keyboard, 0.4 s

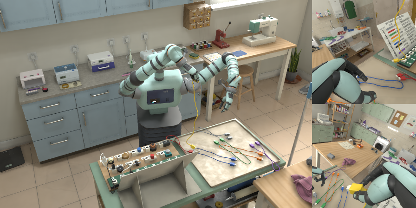R 198 831 1501, 31 93 20, 61 -3 -79, 4, tips 13 28 105, 13 52 106, 6 37 53. L 376 1073 1561, -49 87 -7, -15 0 99, 15, tips 12 -20 104, 13 -59 105, 6 -36 62. Base. Camera 1320, -1 55 84, 100 2 0

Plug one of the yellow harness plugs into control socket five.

R> d52 r36 w46 i6 e12 l5 x4 L> w1
